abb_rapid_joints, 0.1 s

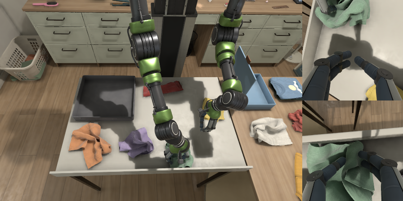R joints -16 26 38 45 -48 75, 613 -25 19, 26 -5 -96, -1 -100 5, 28, tips 0 -22 146, 12 20 147, -12 25 146. L joints -6 1 86 20 -105 14, 475 123 87, 34 -20 -92, -93 -24 -29, 6, tips 0 12 146, 12 -11 147, -12 -11 147. Torso joints 800. Base. Camera 828 -177 868, -55 5 -83, 4 100 3
T_ROB_R: MoveAbsJ [-16.1,26.3,37.5,44.6,-48.1,74.5], vmax, fine, tool0;
T_ROB_R: g_MoveTo 27.9;
T_ROB_R: Set_thumb [0.0,-22.3,145.7];
T_ROB_R: Set_index [11.5,20.2,146.9];
T_ROB_R: Set_middle [-11.5,25.1,146.4];
T_ROB_L: MoveAbsJ [-5.6,1.0,86.2,20.2,-104.8,14.2], vmax, fine, tool0;
T_ROB_L: g_MoveTo 6.1;
T_ROB_L: Set_thumb [0.0,12.3,145.6];
T_ROB_L: Set_index [11.5,-10.5,146.5];
T_ROB_L: Set_middle [-11.5,-11.1,146.6];
Set_torso [800.4];
Set_base [0.0,0.0,0.0];

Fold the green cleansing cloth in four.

T_ROB_R: MoveAbsJ [-16.1,26.4,36.9,45.0,-47.8,73.9], vmax, fine, tool0;
T_ROB_R: g_MoveTo 17.9;
T_ROB_R: Set_thumb [0.0,-16.9,145.7];
T_ROB_R: Set_index [11.5,14.2,146.9];
T_ROB_R: Set_middle [-11.5,21.1,146.5];
T_ROB_L: g_MoveTo 6.2;
T_ROB_L: Set_thumb [0.0,12.0,145.8];
T_ROB_L: Set_index [11.5,-10.8,146.7];
T_ROB_L: Set_middle [-11.5,-11.4,146.2];
Set_base [-0.2,0.0,0.0];
